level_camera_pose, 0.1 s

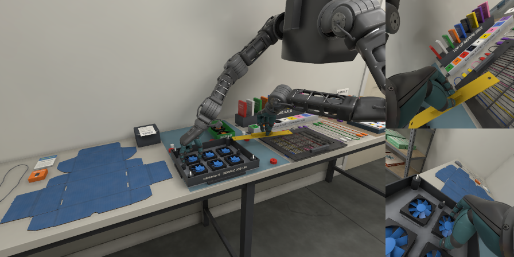R -37 468 798, 0 100 1, -94 0 -34, 39, tips 15 10 125, 14 84 126, 7 45 62, -11 43 56. L 316 414 907, -1 100 3, 17 3 -98, 7, tips 14 -35 124, 23 -57 125, 6 -58 125, -10 -43 56. Base. Camera 1292, -2 38 92, 100 6 0
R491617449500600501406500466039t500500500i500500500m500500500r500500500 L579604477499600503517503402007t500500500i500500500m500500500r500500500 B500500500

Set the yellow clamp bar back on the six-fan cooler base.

R491609450500600501406500466044t500497500i500503500 L566602471499600503521503402000t502486496i499509497m500506497
